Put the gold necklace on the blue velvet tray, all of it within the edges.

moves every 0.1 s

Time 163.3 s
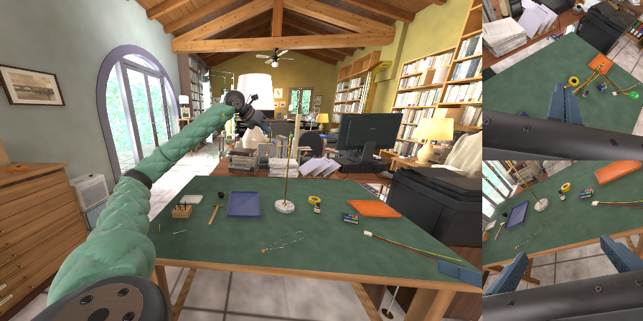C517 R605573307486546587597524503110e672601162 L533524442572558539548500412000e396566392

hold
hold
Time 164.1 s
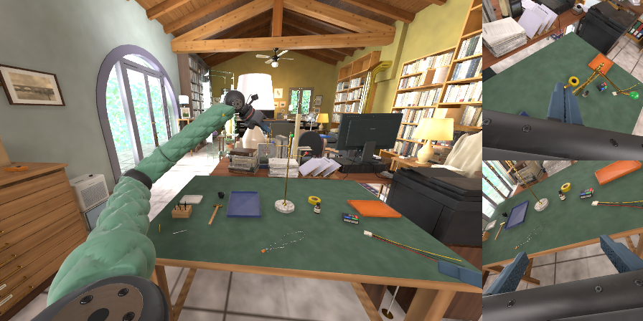C517 R605573307486546587597524503110e672601162 L533524442572558539548500412000e396566392

hold
hold
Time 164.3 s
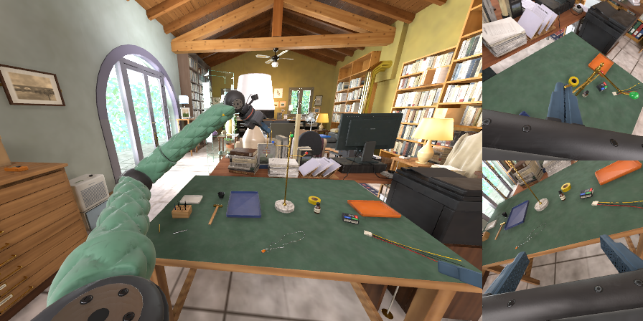C517 R605573307486546587597524503110e672601162 L533524442572558539548500412000e396566392

hold
hold
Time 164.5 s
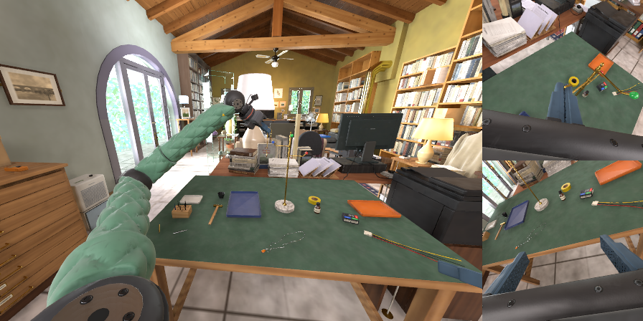C517 R605573307486546587597524503110e672601162 L533524442572558539548500412000e396566392

hold
hold
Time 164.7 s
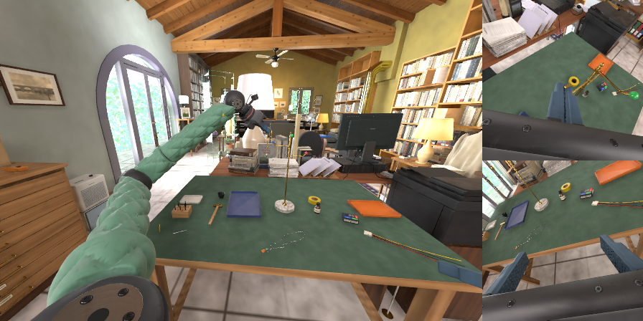C517 R605573307486546587597524503110e672601162 L533524442572558539548500412000e396566392

hold
hold
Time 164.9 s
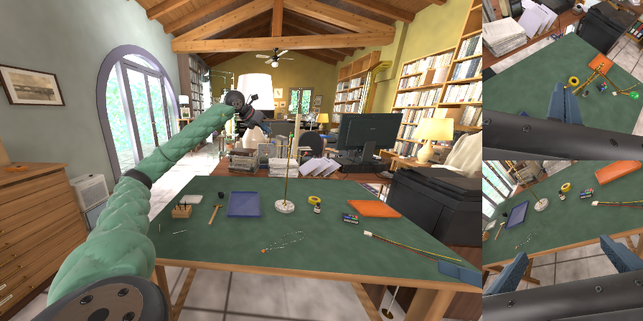C517 R605573307486546587597524503110e672601162 L533524442572558539548500412000e396566392

hold
hold
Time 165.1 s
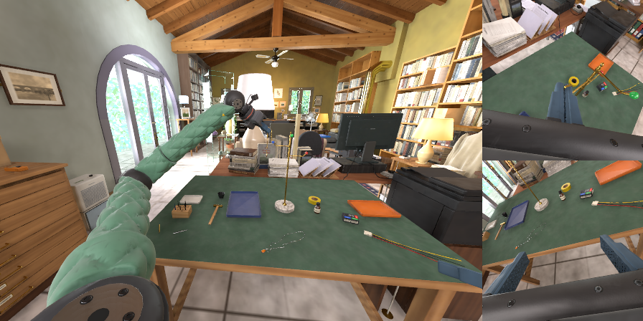C517 R605573307486546587597524503110e672601162 L533524442572558539548500412000e396566392

hold
hold
